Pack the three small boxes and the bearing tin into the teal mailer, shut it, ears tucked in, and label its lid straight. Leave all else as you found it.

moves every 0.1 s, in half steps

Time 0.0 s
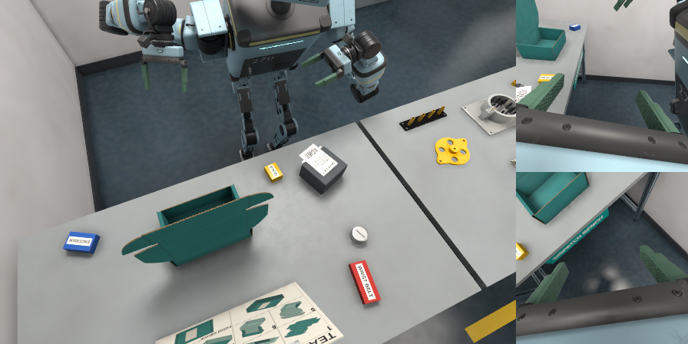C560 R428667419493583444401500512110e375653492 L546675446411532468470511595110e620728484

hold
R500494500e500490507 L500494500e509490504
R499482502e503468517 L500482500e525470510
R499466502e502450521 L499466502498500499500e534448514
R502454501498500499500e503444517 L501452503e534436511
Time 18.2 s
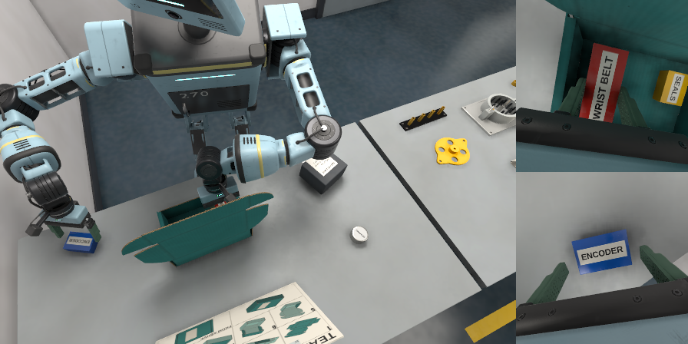C560 R363720314497595468401500511110e322660396 L477718331514593467408500461048e544658364

R499538487 L503544492
R498534489499500502462 L502534497
R499518494 L501526498
R501504498 L500522500498500499510
L500512500498500499508
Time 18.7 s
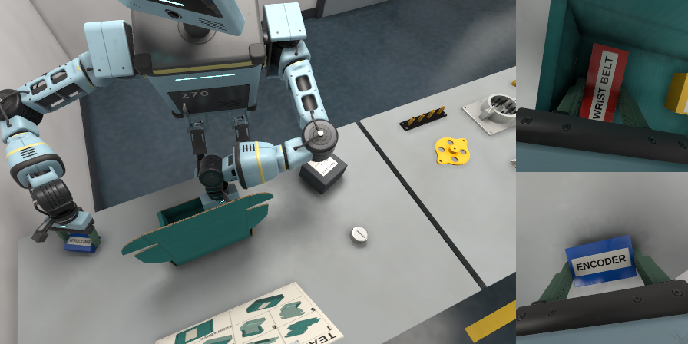C560 R363726312496595468401500511084e323663394 L477727330514593467408500461057e544662365

L500502500500500500500
hold
L500500500
hold
R500496500 L500498500
R500478500 L500480500
R502458501 L500460500
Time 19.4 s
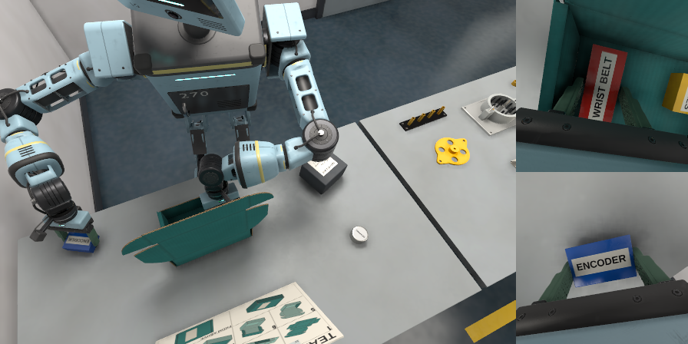C560 R363723312496594468401500511084e323662394 L477723330514593467408500461056e544662365

R511444502500498500500 L501446503
R527442506501494498500 L498438506
R556450514500490500500 L497426515
R581464524500486500500 L502418526e509452497
R594470526500484500500 L521418536500502500500e527448504
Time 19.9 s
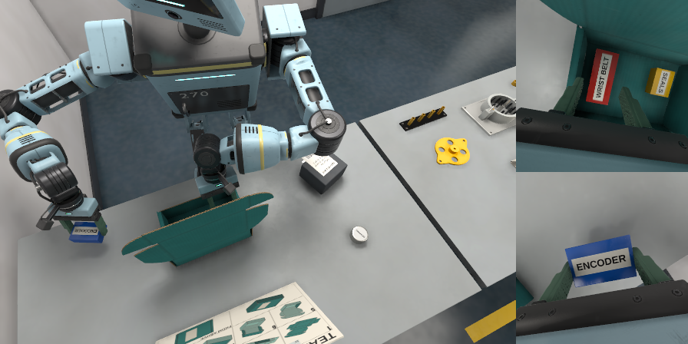C560 R377710317499594467400500502084e324661391 L477704335513593466408499462056e545652364

R597472528500484500500 L539422546500504500532
R599474529500484500500e532516454 L551426550500504500500
R600476527501484498500 L557428551501504498500e558446525
R598476526501484498500 L558430550501506498500e562430533
R601480526500482500500 L561432549500506500500e565444540
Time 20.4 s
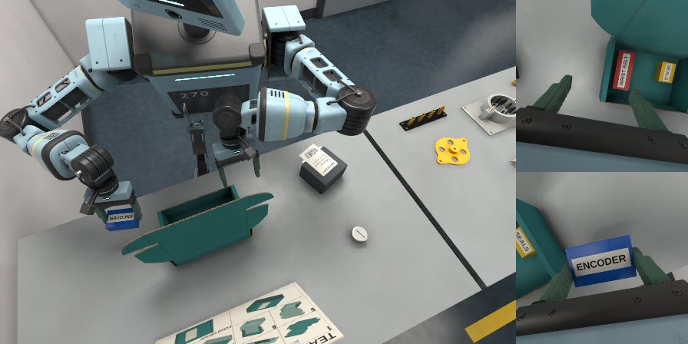C560 R401704324504595468401500488084e333667378 L490686347512593465406500466088e560637370

R602484524500482500500 L570438546500504500500e569462548
R603488520500482500500 L580448538501504498500
R605492516500482500500 L590462528501506498500
R605498514500482500500 L600478517500506500500
R600502510500482500500 L603496505500506500500
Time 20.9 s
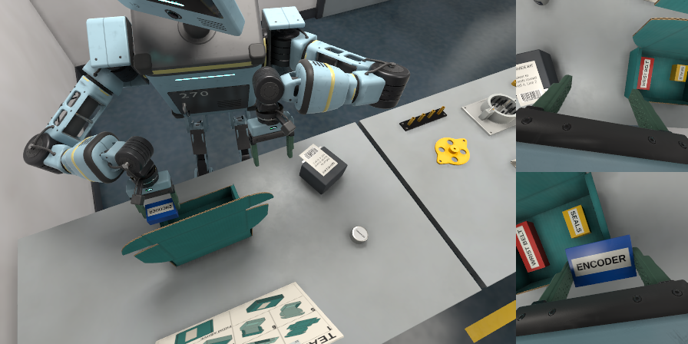C560 R433701329510595469405500469084e353673362 L516673356510593464404499471088e583632387

R591504509500484500500 L604510496
R571504505500488500500 L601522487499504497500e566524594
R548504504500492500500 L598528480499504497500
R523504501 L597530479498504499500
R506500499499498497500 L597534479498504499500
